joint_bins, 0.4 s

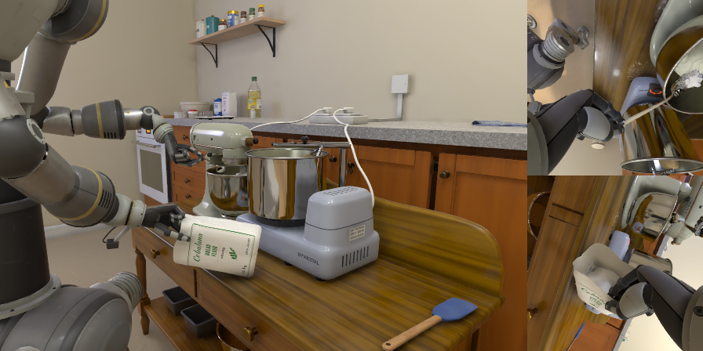R joints 36 1 -110 70 -53 -66 38, 382 147 111, 88 -21 -42, 24 97 1, 0, tips 13 33 104, 20 43 105, 5 44 105, -9 36 46, -18 35 43. L joints -28 7 43 120 -113 60 -26, 334 416 268, 99 6 -13, 10 37 93, 0, tips 12 -35 104, 20 -44 106, 5 -44 105, -9 -36 47, -18 -36 43. Torso joints 251. Camera 661 -622 408, -12 98 -18, 99 12 -1

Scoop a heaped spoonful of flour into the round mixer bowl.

128 128 128 129 128 128 127 0 128 128 128 128 128 128 128 128 128 128 128 128 128 128 128 131 161 142 111 180 160 167 0 128 128 128 128 128 128 128 128 128 128 128 128 128 128 128 128
